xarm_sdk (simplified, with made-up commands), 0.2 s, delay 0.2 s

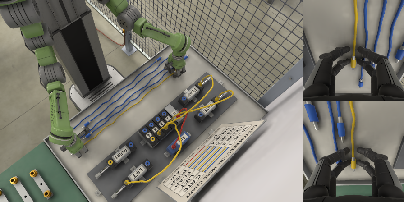R 470 -362 15, 0 2 -100, 100 -1 0, 16, tips 18 -16 147, 18 16 147, -18 15 146, -18 -15 146. L 474 272 15, 0 -2 -100, -100 1 0, 16, tips 18 16 147, 18 -16 147, -18 -16 146, -18 17 146. Base. Camera 881 -294 1159, -29 28 -91, 67 74 1
right.set_servo_cartesian([470.0, -362.4, 14.7, -179.9, -1.2, 89.4])
right.set_gripper_position(107)
right.move_thumb(18.1, -15.9, 146.7)
right.move_index(18.4, 16.0, 146.5)
right.move_middle(-18.4, 15.4, 146.1)
right.move_ring(-18.4, -15.4, 146.2)
left.set_servo_cartesian([474.4, 271.9, 14.7, -179.7, -0.9, -90.5])
left.set_gripper_position(109)
left.move_thumb(18.4, 16.4, 146.6)
left.move_index(18.4, -15.8, 146.6)
left.move_middle(-18.4, -16.0, 146.3)
left.move_ring(-18.4, 16.6, 146.2)
base.move(0.0, 0.0, 0.0)

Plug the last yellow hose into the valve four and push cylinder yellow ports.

right.set_servo_cartesian([469.8, -362.2, 11.7, -179.8, -1.5, 89.4])
right.set_gripper_position(8)
right.move_thumb(18.1, -7.2, 146.8)
right.move_index(18.4, 8.0, 146.6)
right.move_middle(-18.4, 11.4, 147.1)
right.move_ring(-18.4, -13.3, 147.0)
left.set_servo_cartesian([473.8, 271.7, 10.7, -180.0, -1.2, -90.5])
left.set_gripper_position(10)
left.move_thumb(18.4, 7.8, 146.7)
left.move_index(18.4, -7.8, 146.7)
left.move_middle(-18.4, -14.7, 146.3)
left.move_ring(-18.4, 15.7, 146.2)
base.move(0.1, 0.0, 0.0)
